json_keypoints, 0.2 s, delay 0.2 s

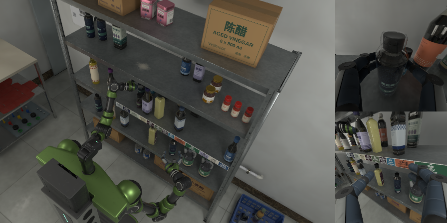R 505 -237 977, 84 53 -9, 53 -85 0, 76, tips 0 -47 146, 12 46 146, -12 46 147. L 839 274 1090, 96 -6 -26, -6 -100 0, 54, tips 0 36 145, 12 -35 146, -12 -36 146. Base. Camera -366 -645 2442, 59 32 -74, 55 -83 8
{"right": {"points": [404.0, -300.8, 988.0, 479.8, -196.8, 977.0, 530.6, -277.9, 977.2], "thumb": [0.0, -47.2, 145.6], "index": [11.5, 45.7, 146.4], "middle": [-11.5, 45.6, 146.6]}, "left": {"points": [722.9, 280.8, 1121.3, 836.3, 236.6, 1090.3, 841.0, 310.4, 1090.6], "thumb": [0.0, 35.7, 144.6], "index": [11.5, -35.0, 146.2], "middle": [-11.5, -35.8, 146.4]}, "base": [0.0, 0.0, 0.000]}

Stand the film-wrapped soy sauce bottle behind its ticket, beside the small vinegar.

{"right": {"points": [403.8, -300.8, 988.1, 479.4, -196.3, 977.1, 530.8, -278.3, 977.3], "thumb": [0.0, -46.6, 145.6], "index": [11.5, 46.6, 146.4], "middle": [-11.5, 46.0, 146.5]}, "left": {"points": [722.6, 280.6, 1121.4, 836.0, 236.0, 1090.4, 840.7, 310.7, 1090.7], "thumb": [0.0, 37.7, 144.8], "index": [11.5, -36.5, 146.2], "middle": [-11.5, -37.4, 146.4]}, "base": [0.0, 0.1, 0.000]}
